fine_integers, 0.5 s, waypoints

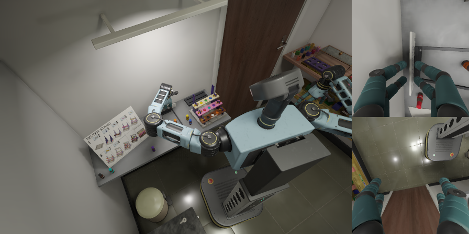R 193 -452 215, 0 0 -100, 2 100 0, 112, tips 19 -66 131, 19 66 131, -19 66 131, -19 -66 131. L 589 325 83, 28 5 -96, -94 -18 -28, 14, tips 18 16 131, 19 -15 131, -19 -15 131, -19 15 131. Base. Camera -241 421 1061, 58 -11 -81, -29 -95 -8
19292,-45201,21483,252,31394,69,11170,1859,-6592,13113,1857,6575,13119,-1857,6574,13119,-1857,-6577,13118,58925,32523,8327,-22425,18558,-2683,1448,1829,1567,13106,1857,-1501,13095,-1857,-1510,13074,-1857,1509,13091,0,0,0

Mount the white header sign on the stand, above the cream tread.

19323,-45197,21477,250,31393,67,11170,1859,-6583,13116,1857,6567,13123,-1857,6567,13123,-1857,-6567,13123,59686,34139,4860,-22424,18547,-2689,1484,1830,1589,13113,1857,-1535,13106,-1857,-1544,13085,-1857,1513,13104,1,-1,-3
